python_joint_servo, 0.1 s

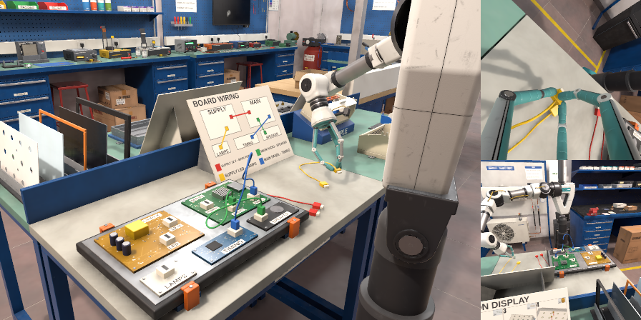R joints 33 87 -68 68 -69 92 73, 222 -578 916, -45 37 -81, 23 93 29, 9, tips 0 -15 199, 0 1 194, -13 11 199. Torso joints 481. Base. Camera 35 580 1377, 39 -84 -37, -90 -43 2
arm.servo_j([0.576, 1.523, -1.183, 1.181, -1.205, 1.598, 1.274])
arm.gripper.move(0.009)
arm.move_thumb(0.000, -0.015, 0.199)
arm.move_index(0.000, 0.001, 0.194)
arm.move_middle(-0.013, 0.011, 0.199)
torso.move(0.481)
base.move(0.000, 0.000, 0.000)

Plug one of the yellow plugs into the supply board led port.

arm.servo_j([0.579, 1.717, -1.172, 1.468, -1.212, 1.429, 1.339])
arm.gripper.move(0.014)
arm.move_thumb(0.000, 0.009, 0.190)
arm.move_index(-0.012, -0.006, 0.188)
arm.move_middle(0.013, -0.015, 0.184)
